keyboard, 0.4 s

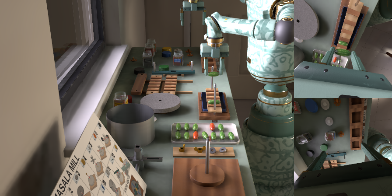R 241 524 2242, 0 100 -1, 100 0 3, 110. L 260 587 1599, -1 100 0, 100 1 -2, 51. Base. Camera 774, -2 40 92, 100 4 0

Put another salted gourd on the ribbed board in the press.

L> d6 f76 w20 e3 x2
